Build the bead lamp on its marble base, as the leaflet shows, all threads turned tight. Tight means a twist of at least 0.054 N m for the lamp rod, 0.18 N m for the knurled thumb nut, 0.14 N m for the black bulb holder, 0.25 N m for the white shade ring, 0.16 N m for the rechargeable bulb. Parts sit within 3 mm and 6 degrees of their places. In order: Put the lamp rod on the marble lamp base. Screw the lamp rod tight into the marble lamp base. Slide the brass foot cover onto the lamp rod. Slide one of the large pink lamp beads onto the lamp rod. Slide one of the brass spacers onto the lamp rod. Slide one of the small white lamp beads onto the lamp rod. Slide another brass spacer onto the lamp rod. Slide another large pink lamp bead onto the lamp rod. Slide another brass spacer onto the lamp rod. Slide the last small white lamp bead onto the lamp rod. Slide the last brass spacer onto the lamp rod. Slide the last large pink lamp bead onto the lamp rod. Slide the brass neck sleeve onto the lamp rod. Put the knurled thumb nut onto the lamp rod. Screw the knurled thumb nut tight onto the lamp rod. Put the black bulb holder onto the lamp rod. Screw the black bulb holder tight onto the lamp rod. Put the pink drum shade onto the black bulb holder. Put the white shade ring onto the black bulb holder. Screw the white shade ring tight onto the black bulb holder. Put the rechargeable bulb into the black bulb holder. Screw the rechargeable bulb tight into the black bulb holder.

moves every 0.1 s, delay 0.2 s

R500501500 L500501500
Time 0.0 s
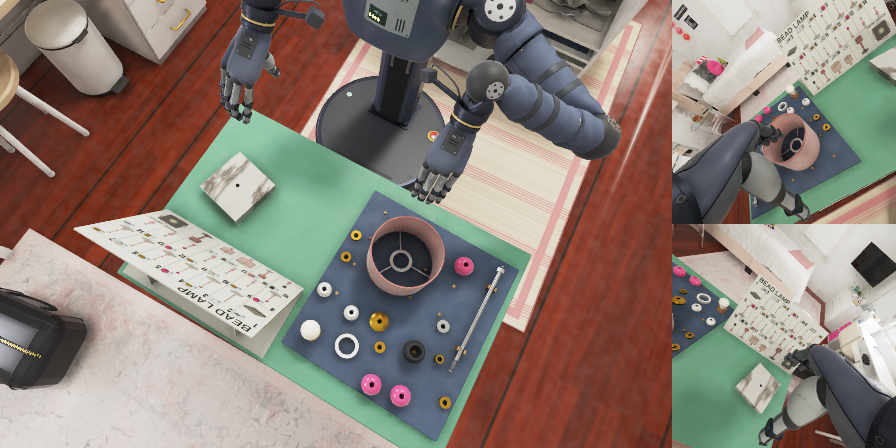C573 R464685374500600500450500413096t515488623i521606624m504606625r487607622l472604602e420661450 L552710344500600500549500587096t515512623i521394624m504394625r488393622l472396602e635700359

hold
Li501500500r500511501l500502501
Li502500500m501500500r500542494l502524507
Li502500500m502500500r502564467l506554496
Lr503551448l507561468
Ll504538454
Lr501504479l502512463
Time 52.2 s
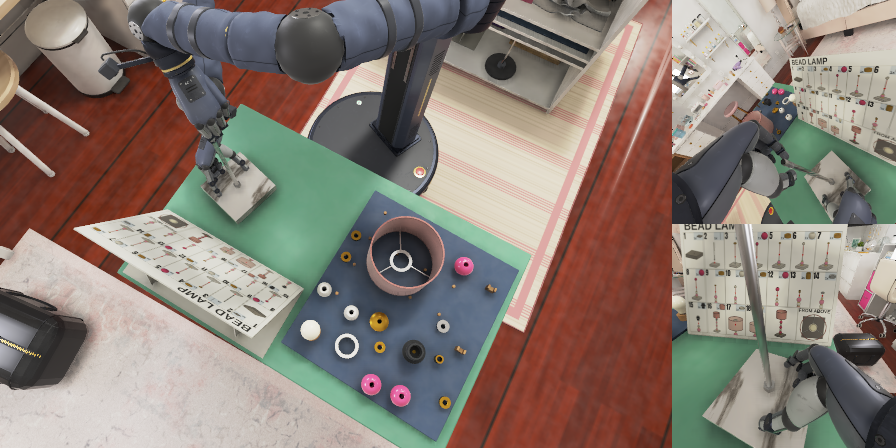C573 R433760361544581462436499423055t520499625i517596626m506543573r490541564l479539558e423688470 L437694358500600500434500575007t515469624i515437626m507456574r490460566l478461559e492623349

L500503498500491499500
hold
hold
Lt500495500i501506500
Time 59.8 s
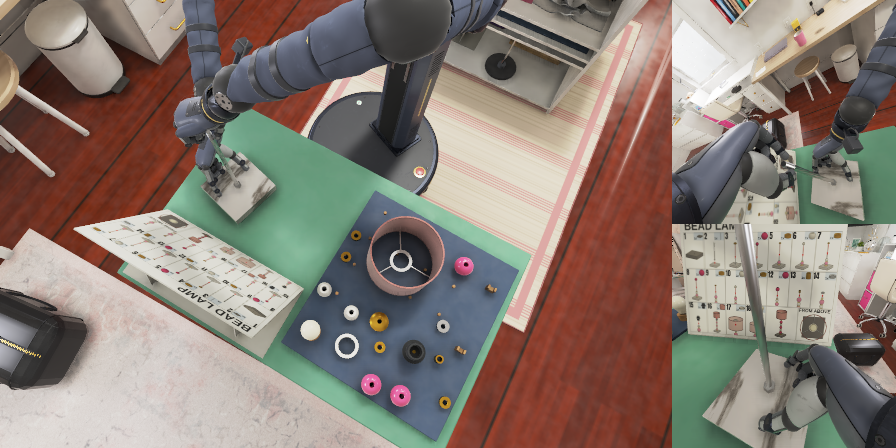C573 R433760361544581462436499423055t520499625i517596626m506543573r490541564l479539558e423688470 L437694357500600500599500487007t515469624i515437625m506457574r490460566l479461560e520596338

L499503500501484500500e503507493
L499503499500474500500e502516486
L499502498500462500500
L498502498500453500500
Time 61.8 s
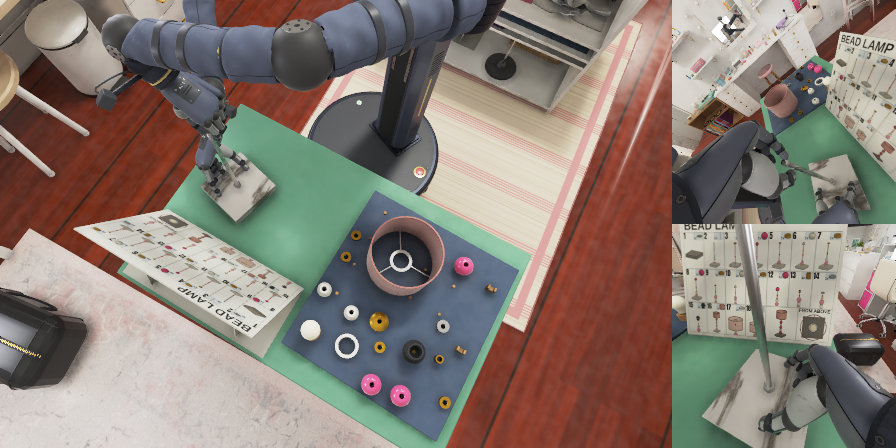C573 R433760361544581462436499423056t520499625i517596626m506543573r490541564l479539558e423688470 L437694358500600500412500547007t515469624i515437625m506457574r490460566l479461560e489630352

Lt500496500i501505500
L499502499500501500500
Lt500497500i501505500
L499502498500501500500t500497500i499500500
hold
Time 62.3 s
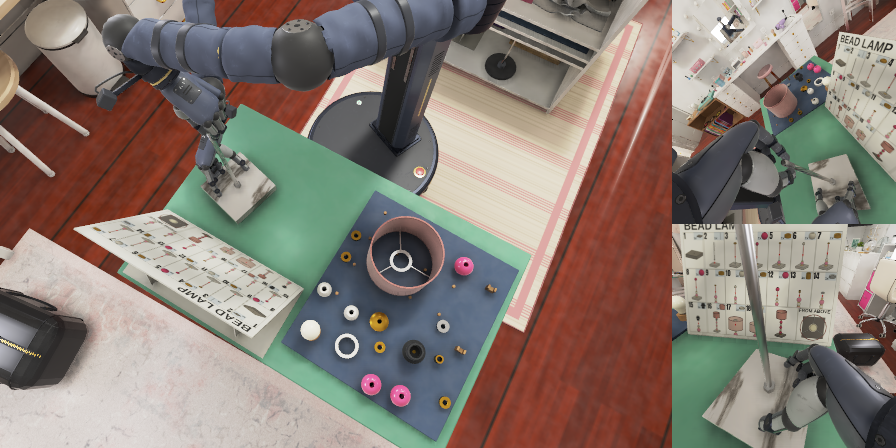C573 R433760361544581462436499423056t520499625i517595626m506543573r490541564l479539558e423688470 L437694358500600500412500548002t515466624i516441626m506457574r490460566l479461560e489630352

L499502499500501500500t500497500
L499502499500505500500t500497499i501507498
L499502499500524500500t501489496i503515495m500500497r500499498l500500498e506480498
L499502498500545500500t502481492i504522491r500500497
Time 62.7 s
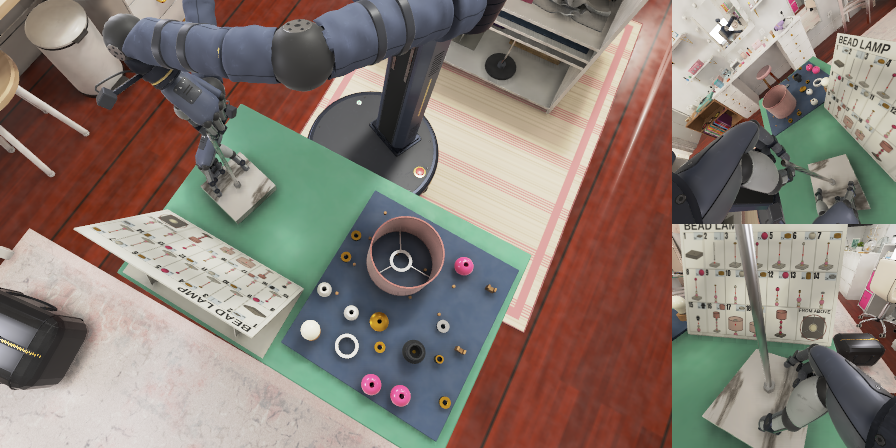C573 R433760361544581462436499423056t520499625i517595626m506543573r490541564l479539558e423688470 L437694358500600499413500550000t515463624i516441626m506456575r490460566l479461560e489630352

L500502498500555500500t502480492i504523490m500500497l501500497
L499502498501556499500m500500497r500500497
L498502498500556499500m500500497r500500497l501500497
L498502499500557500500m500500497
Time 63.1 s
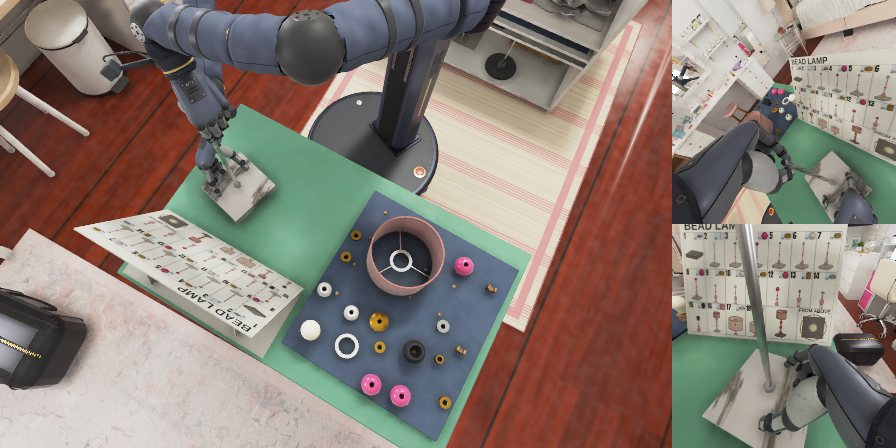C573 R433760361544581462436499423055t520499625i517596626m506543573r490541564l479539558e423688469 L438694358500600500452500588000t515462623i517444625m506456572r490460563l479461558e493622348

L499502499501557500500i503521491m500500497r500500497l500500498e536486471
L499502499501556500500t503480492m500500497l500500498
L499502499500556500500e541496470
L499502499501556500500m500500497r500499498l500499498
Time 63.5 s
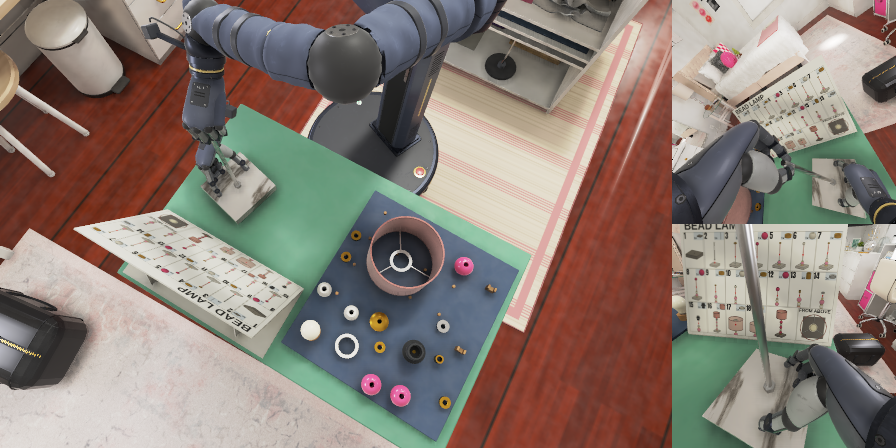C573 R433760361544581462436499423056t520499625i517596626m506543573r490541564l479539558e423688470 L437694357500600500533500594000t515462624i516444625m506456568r490460560l479461555e506617337

L499502499501552500500e539502476
L499502499501548500500
L499502499501542500500m500499498r500499499l500499499
L499502499501536500500
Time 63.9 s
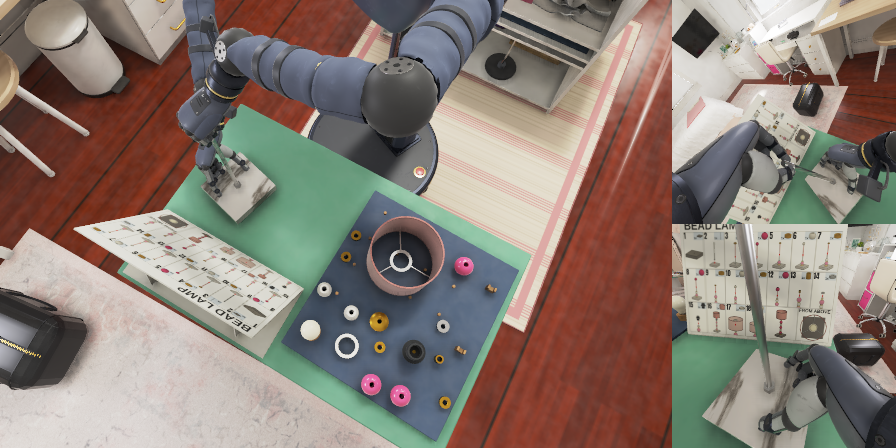C573 R433760361544581462436499423056t520499625i517595626m506543573r490541564l479539558e423688470 L438694357501600499591500541000t515462624i516444625m506456565r490459558l479460552e522617325

L499502499501532501500
L498502499501531501500r499499499l500499499
L498502499500532500500e505533490
L499502499500534500500e503544490
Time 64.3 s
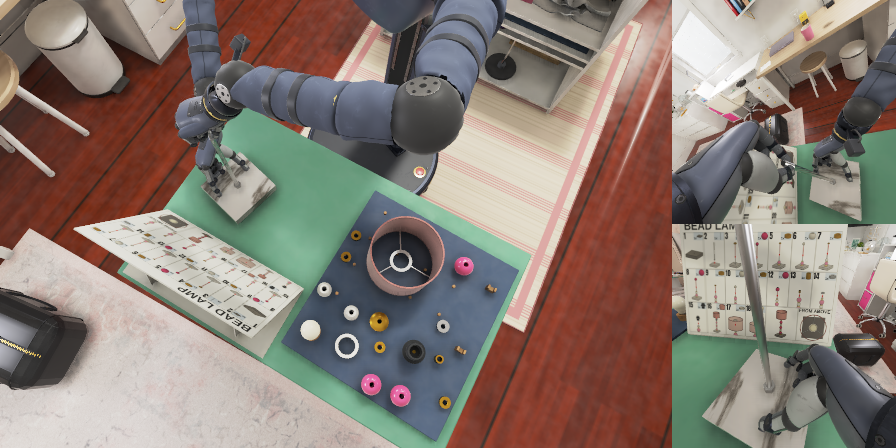C573 R433760361544581462436499423056t520499625i517595626m506543573r490541564l479539558e423688470 L437694357500600500599500486000t515462624i516444625m506455563r490459557l478459552e529620321

L499502499501535500500
L499502499500538499500
L499502499500544499500
L499502499500549500500
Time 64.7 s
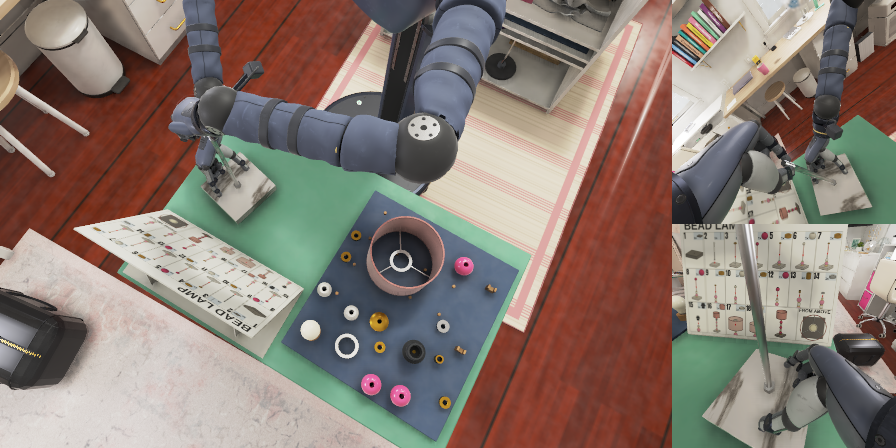C573 R433760361544581462436499423056t520499625i517595626m506543573r490541564l479539558e423688470 L437694357500600500581500441000t516463624i516444625m506455563r490458556l478458551e530635317

L499503499500553500500e459511521
L499503499500556500500
L499502499500558500500e451499535
L499502499500551500500
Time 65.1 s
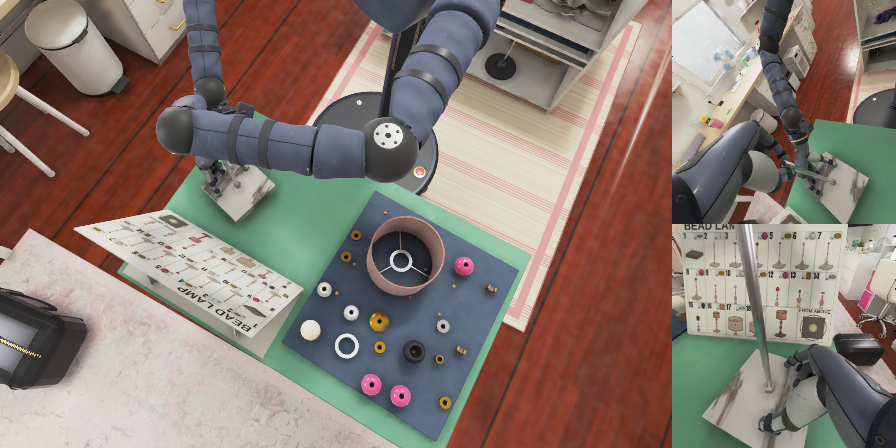C573 R433760361544581462436499423056t520499625i517595626m506543573r490541564l479539558e423688470 L437694357500600500514500401000t516463624i516444625m506455563r490458556l478458551e512645326

L499502499499529499500
hold
hold
L500502498499525500500
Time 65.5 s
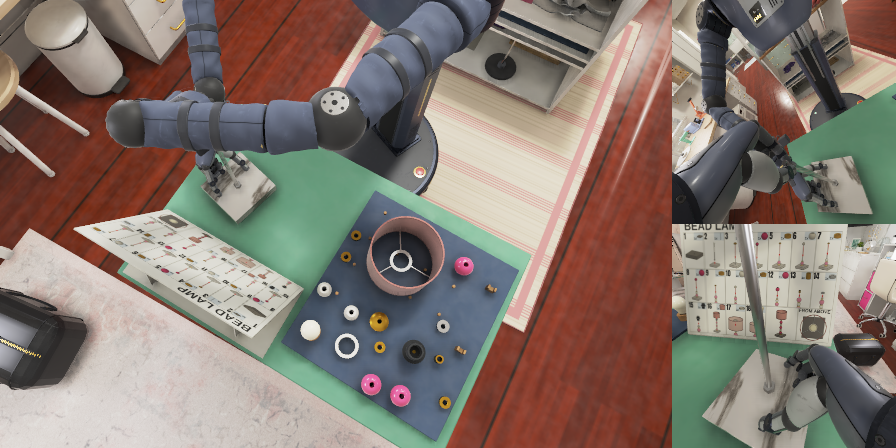C573 R433760361544581462436499423056t520499625i517595626m506543573r490541564l479539558e423688470 L437694358500600502459501409000t518463624i516445625m506455563r490458556l478458551e501645335

L499502498499545500500t499479491i504520491r500499500e470493533
L498502499499534499500
L498502499499513500500
Lt496480492
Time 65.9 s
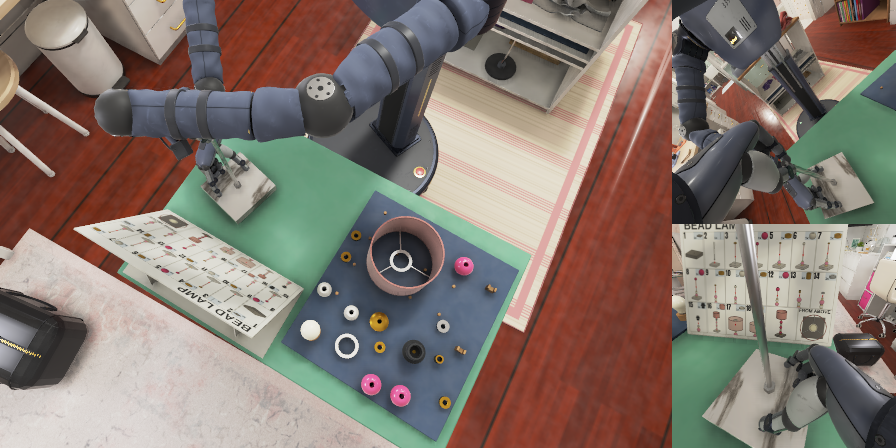C573 R433760361544581462436499423056t520499625i517595626m506543573r490541564l479539558e423688470 L438694358500600501431500428000t519462624i516445625m506455563r490458556l478458551e494644343

R502512501
Lt495482493i504518492
Lt495480491i504520490
L499502499
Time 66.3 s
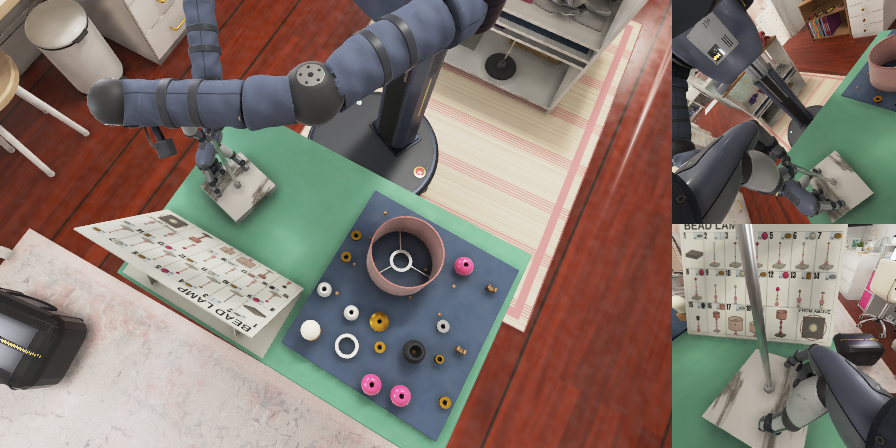C573 R433760361544581462436499423056t520499625i517595626m506543573r490541564l479539558e423688470 L438694358500600500423500436000t520462624i516445625m506455563r490457556l478458551e492643345

Lt501482492i498512494
hold
L497501505
hold
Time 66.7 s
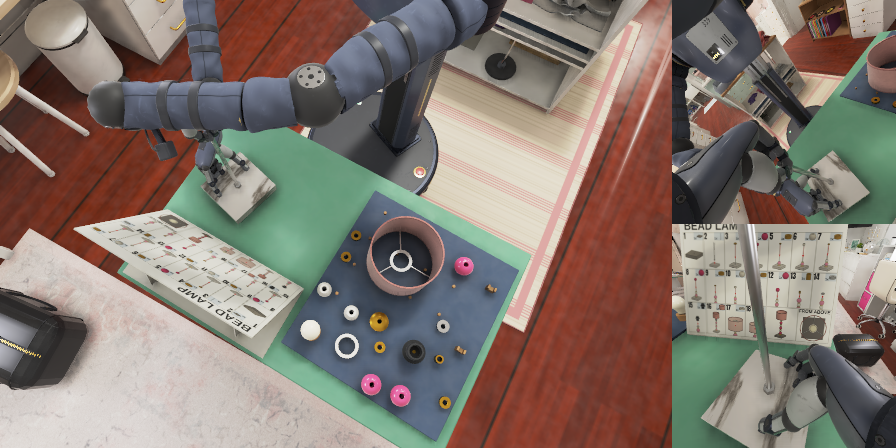C573 R433760360544581462436498423057t520497625i516594626m506543573r490541564l479539558e423688470 L438695356500600500423500436000t512460623i518454622m506455563r490457556l478458551e493643345

R502513502 Lt503502502i499494504m500501512r500503510l501503509
L498502503501511500500t503502501e493493509
L497502504501530500500t503499501i499495503e487481520
L496502504500540500500t503487496i500502498m500500501r500500501l500500501e486475524
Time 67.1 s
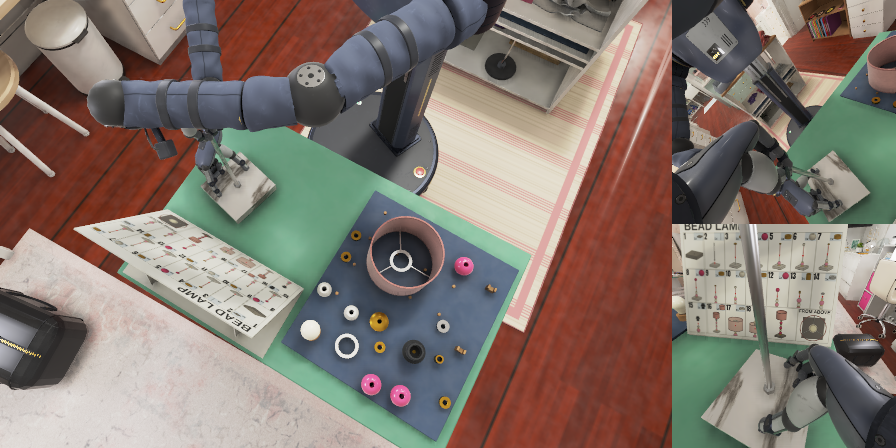C573 R433760361544581462436499423056t520498625i516595626m506543573r490541564l479539558e423688470 L438694357500600499423500436000t512462623i518454623m506456565r490458558l478459552e492643345

L496502505500528499500t503478492i502510494m500500497r500500497l501500497e491482518
L498502504t504473489i503517491
Lt504473490m500500497r500500497
Lm500500497r500500497l501500497
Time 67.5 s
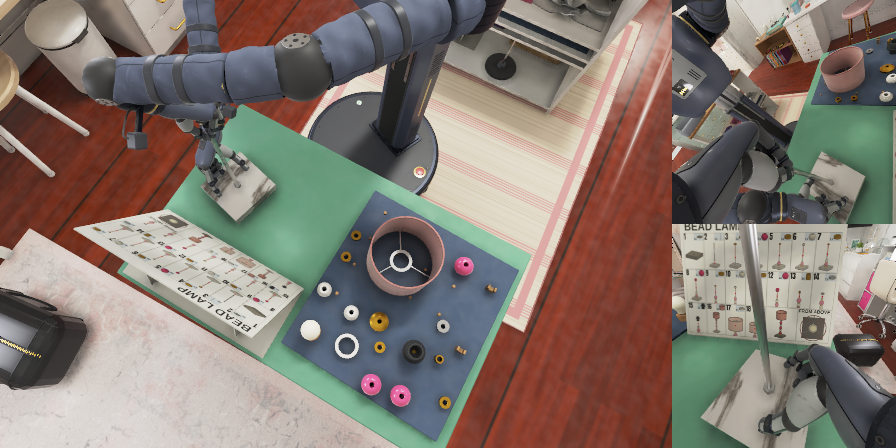C573 R433760361544581462436499423056t520498625i517595626m506543573r490541564l479539558e423688470 L437694357500600499404500473000t514462624i518454623m506456573r490460565l479461558e488636352

Rm500500499 Lt504474490l500500498
Lt503482493i501510495m500500499r500500499l500500499
L498502505501500500500t502497498i499495500m500500503r500500503l500500502
Lt502507499i498484501m500500505r500499504l500499504
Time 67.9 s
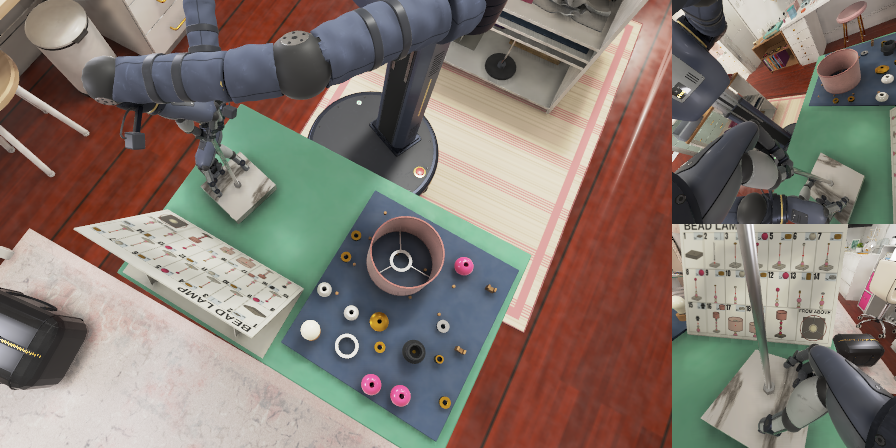C573 R433760360544581462436499423057t520497625i517594626m506543572r490541564l479539558e423688470 L438694356500600499403500474000t514461625i518454624m506456569r490460561l479461555e488635352

Lt502507500i498483502
L498502504501499500500i497483503r500500502l500500503
L498502505501495500500i497484503m500500501r500500502
Rt496502500i497502499r500500499l500500499 L498502506501476500500i497484503
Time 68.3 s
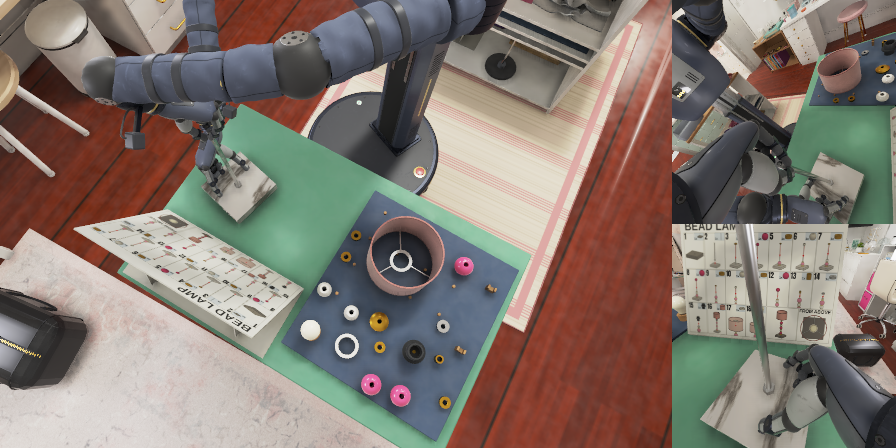C573 R433760360544581462436499423057t519497625i518594627m506543572r490541564l479539558e423688470 L438694356500600499404500473000t515466624i517448622m506456573r490460564l479460558e488636352

L498503505501455500500t500501500i496483503
L499504504501444500500i496482504
L500502499501440500500i499497501
L500501497501440501500i501505500e546495453
